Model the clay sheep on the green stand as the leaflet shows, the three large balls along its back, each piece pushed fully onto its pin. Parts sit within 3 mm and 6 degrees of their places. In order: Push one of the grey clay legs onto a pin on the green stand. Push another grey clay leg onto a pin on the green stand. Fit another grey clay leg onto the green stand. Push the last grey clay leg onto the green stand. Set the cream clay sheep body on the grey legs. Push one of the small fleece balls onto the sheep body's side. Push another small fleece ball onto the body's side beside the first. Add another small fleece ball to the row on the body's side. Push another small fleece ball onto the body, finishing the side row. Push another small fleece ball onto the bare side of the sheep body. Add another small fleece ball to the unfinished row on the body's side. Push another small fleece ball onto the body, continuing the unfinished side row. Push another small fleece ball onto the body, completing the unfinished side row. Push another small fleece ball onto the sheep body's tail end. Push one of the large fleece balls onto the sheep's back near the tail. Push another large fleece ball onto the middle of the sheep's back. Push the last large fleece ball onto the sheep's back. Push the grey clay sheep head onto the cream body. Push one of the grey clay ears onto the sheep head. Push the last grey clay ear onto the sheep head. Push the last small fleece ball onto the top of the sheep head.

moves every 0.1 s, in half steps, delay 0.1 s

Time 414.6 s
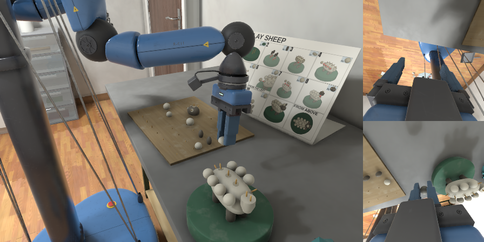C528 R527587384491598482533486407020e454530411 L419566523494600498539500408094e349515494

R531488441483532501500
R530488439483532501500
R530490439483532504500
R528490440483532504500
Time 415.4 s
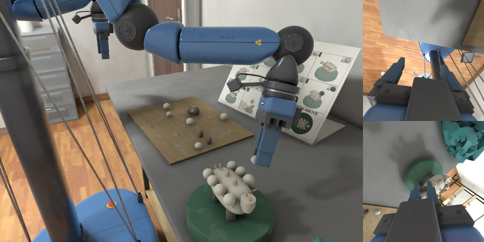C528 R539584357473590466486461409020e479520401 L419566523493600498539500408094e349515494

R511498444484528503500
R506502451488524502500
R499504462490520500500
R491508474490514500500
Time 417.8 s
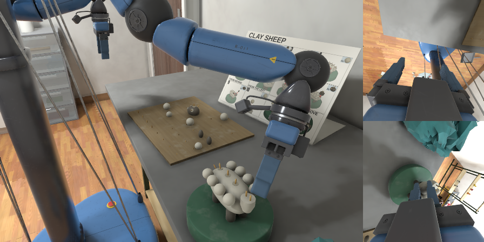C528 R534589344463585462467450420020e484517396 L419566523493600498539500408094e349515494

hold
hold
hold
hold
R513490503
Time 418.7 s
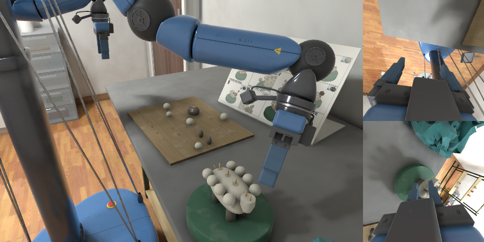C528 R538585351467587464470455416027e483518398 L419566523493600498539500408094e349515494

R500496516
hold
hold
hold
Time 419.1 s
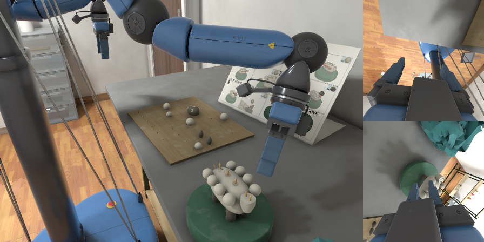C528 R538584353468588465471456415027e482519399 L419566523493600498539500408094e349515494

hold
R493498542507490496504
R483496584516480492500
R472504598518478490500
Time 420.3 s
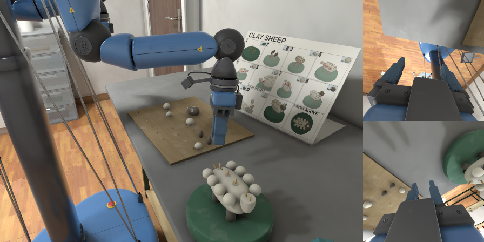C528 R518594401494599489502489401031e442531414 L419566523493600498539500408094e349515494

R459526573515484493500
R466526559513486494500
R474526547512490495500
R484526531509494498500
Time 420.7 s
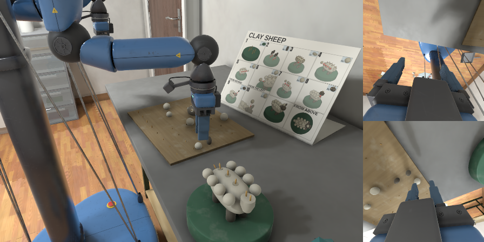C528 R510599415499600498513498401031e432531414 L419566523493600498539500408094e349515494

R491524518504496499500
R495514507502498499500
hold
hold
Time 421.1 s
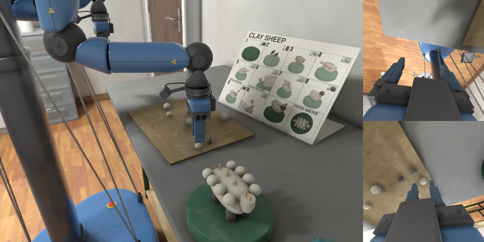C528 R509603417500600499514500401031e431531414 L419566523493600498539500408094e349515494

R500500500
R500502500
R501514502
R501526502502498499500
R501528502
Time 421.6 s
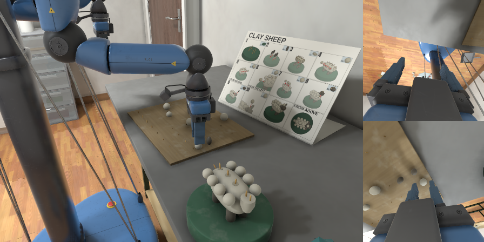C528 R509606417500600500515500401031e431531414 L419566523493600498539500408094e349515494

R500524500
R500518500
R500514500
hold
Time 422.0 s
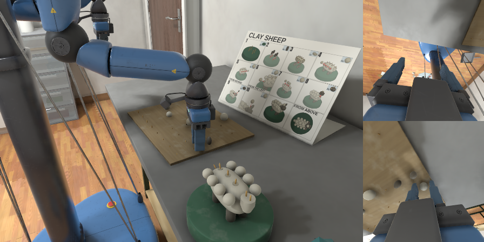C528 R509610417500600500515500401031e432531414 L419566523493600498539500408094e349515494

hold
hold
R500500500500500500469
hold
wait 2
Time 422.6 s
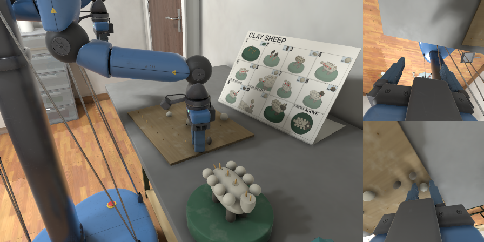C528 R509611417500600500515500401026e432531414 L419566523493600498539500408094e349515494

hold
hold
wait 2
R500480500
R500462497497500500500
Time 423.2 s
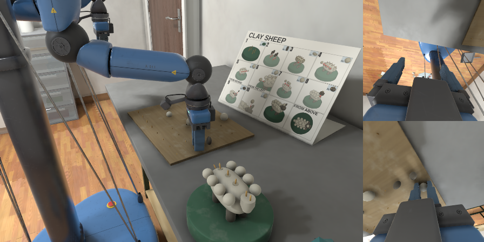C528 R509610417500600500515500401021e432531414 L419566523493600498539500408094e349515494

R502456483487498497500
R502458467478496495500
R503468459471494493500
R503478453467494491500
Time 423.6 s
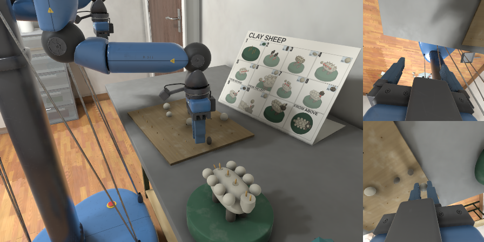C528 R510601412503599489517488402021e428531413 L419566523493600498539500408094e349515494

R503484453465492490500
R503484453465492490500
R505484452465494490500
R505482452465494490500
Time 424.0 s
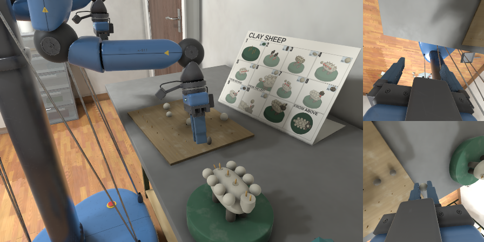C528 R511597402512593464520462410021e425530412 L419566523493600498539500408094e349515494

R503482453467494491500
R502482455467494491500
R504482455465492490500
R504480455465492490500
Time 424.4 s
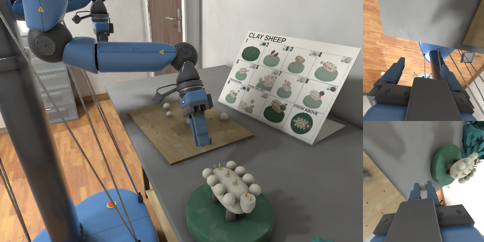C528 R511593392521579443521439423021e422530411 L419566523493600498539500408094e349515494

R502480455464494491500
R503480456465494490500
R504482458468494490500
R505482459470494491500
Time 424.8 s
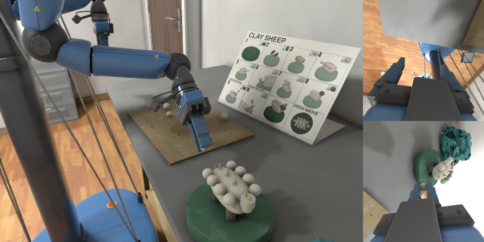C528 R512589382529560426519420443021e420529410 L419566523493600498539500408094e349515494

R507486461474494493500
R505492462478496495500
R506500466485498497500
R508504472492498496500
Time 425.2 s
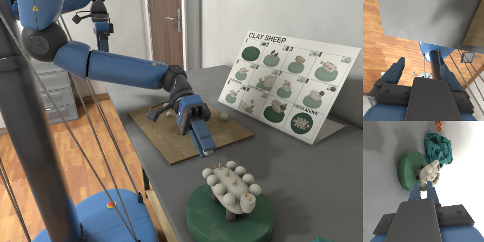C528 R513587373535544417517410460021e421529412 L419566523493600498539500408094e349515494

R507502484
hold
hold
hold
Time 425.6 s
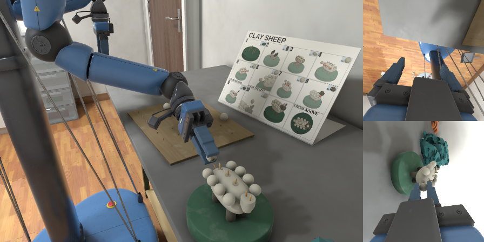C528 R515587370536541416516409462021e421529412 L419566523493600498539500408094e349515494

R498504494
R498506491
R499504493
R501502494
R504504492
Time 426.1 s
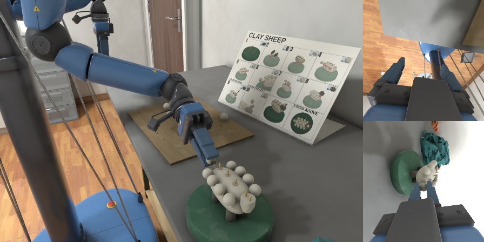C528 R514588369536541416516409462021e421530413 L419566523493600498539500408094e349515494

R505504488
R505506488
R504506489
R504504492
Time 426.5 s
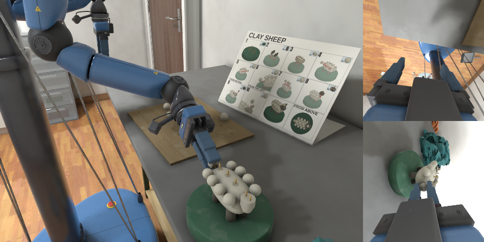C528 R515589366536541416516409462021e423530414 L419566523493600498539500408094e349515494

R502502493
R502502496
hold
hold
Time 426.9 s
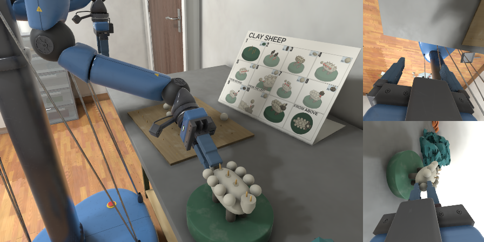C528 R516590365536541416516409462021e423530414 L419566523494600498539500408094e349515494

R502500499500498500510
R500500500500498500507
hold
hold
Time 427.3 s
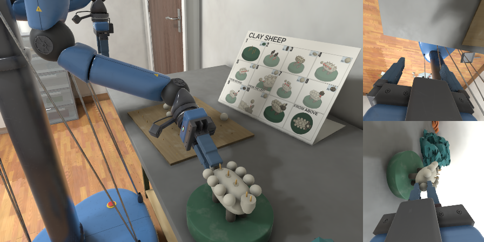C528 R516590365537541417516409462031e423530414 L419567523493600498539500408094e349515494

hold
hold
hold
hold
R494494515500500500509
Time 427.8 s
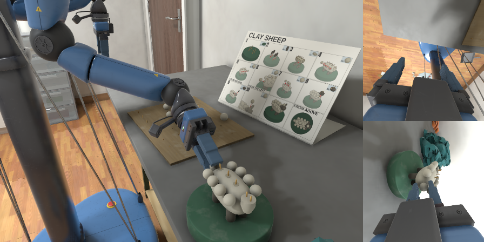C528 R516590365537541417516409462028e423530414 L419566523493600498539500408094e349515494

R488488533503500500500
R486490553511498501500
R486496568520494502500
R490504579527490501500
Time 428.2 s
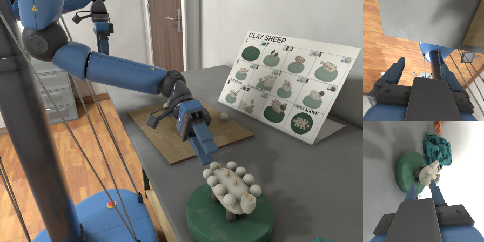C528 R513588376538548421518412455037e418529411 L419566523493600498539500408094e349515494

R494510580533490502500
R495512579534490503500
R495512579534490503500
R494512580535488502500
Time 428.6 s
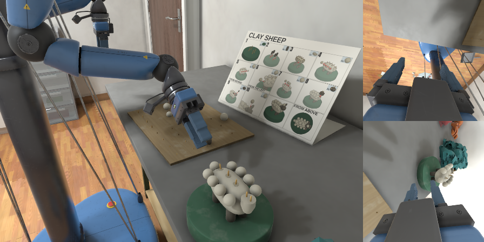C528 R512590394542566438523426437037e414528406 L419566523493600498539500408094e349515494

R494510580535488502500
R495510582535490502500
R493510583535490502500
R493510583535488502500
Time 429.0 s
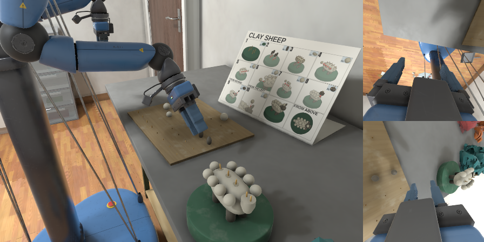C528 R510593412545580461530445422037e413527402 L419566523493600498539500408094e349515494

R495510582535488502500
R495510582534490503500
R493508583535490502500
R493506583535488502500
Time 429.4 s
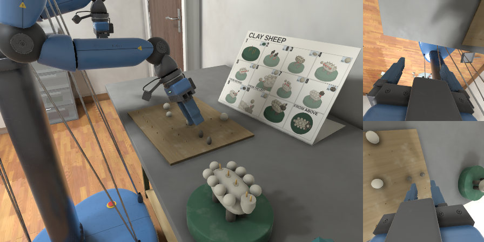C528 R509595430546587486537466413037e413526400 L419566523493600498539500408094e349515494

R492506582535488502500
R494506580533490502500
R494508575530490501500
R495512563527492501500
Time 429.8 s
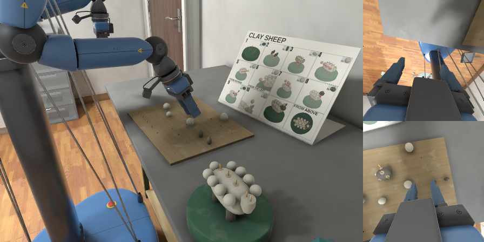C528 R507596447545589510544488411037e415527399 L419566523493600498539500408094e349515494

R496516552524494501500
R498520535517494502500
R498522520508496501500
R499514508
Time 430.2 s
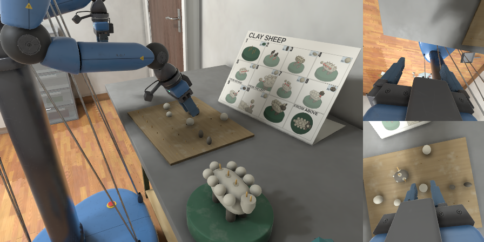C528 R506601455544587523548499412037e416527400 L419566523493600498539500408094e349515494

R498504504503500500500
hold
hold
R502514499
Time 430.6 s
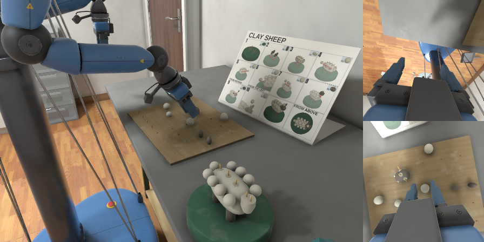C528 R506601455544587524548500412037e416527400 L419566523493600498539500408094e349515494

R499526498
R499530498499500498500
R500526500
R500520500
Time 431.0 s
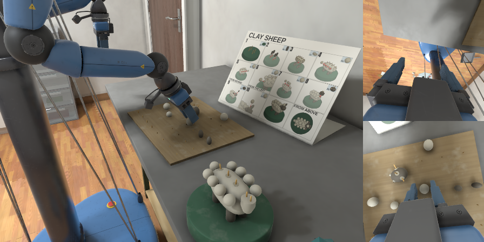C528 R506607455544587523548499412037e418528400 L419566523493600498539500408094e349515494

R500514500
hold
hold
hold
R499500498500500500464
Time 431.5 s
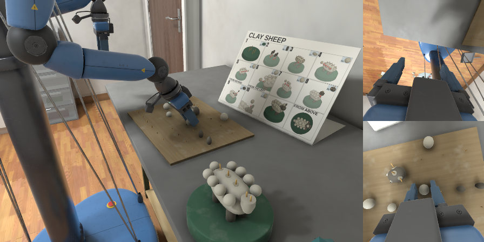C528 R506609455544587523548499412037e418528401 L419566523493600498539500408094e349515494

hold
R500500500
hold
hold
hold
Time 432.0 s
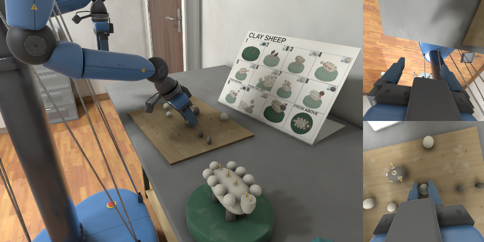C528 R506609455544587523547499412026e418528401 L419566523493600498539500408094e349515494

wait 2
R500480500
R503462495500498500500
R517454473497492503500
R532454450494488505500
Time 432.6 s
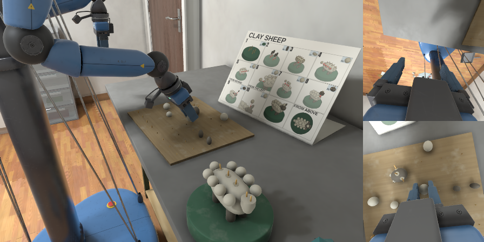C528 R507602453543587524550499413026e416527401 L419566523493600498539500408094e349515494

R543460433489484506500
R552470421487482506500
R555474413485480507500
R553476410485480507500
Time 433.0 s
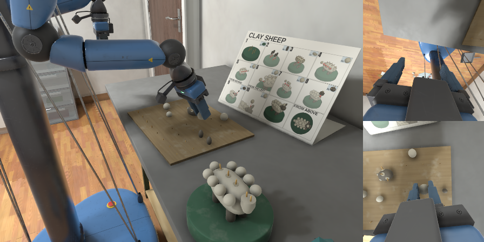C528 R518595436535591522562495421026e419529411 L419566523494600498539500408094e349515494

R542476406487480506500
R531474402490480503500
R520472398490482500500
R507472396489482499500
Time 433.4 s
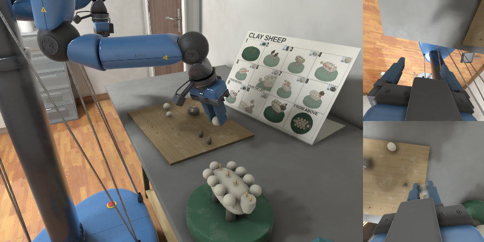C528 R525589415530593520573491432026e428531416 L419566523493600498539500408094e349515494

R496472397489482496500
R489472398489482493500
R483474397489482493500
R481474399489482493500
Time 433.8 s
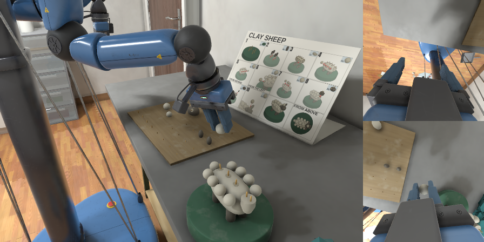C528 R523583392532593518581483444026e432531417 L419566523493600498539500408094e349515494

R480476403491484495500
R481478407491484495500
R485488419493486495500
R489498434495490497500
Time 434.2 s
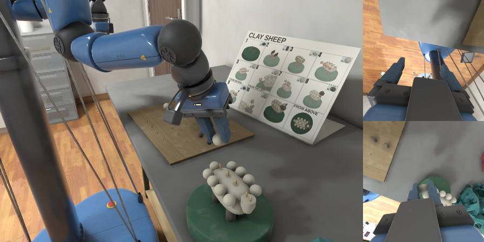C528 R519578373534592517586476456026e438531414 L419566523493600498539500408094e349515494

R493508451495494497500
R496514470496496498500
R500510487
hold
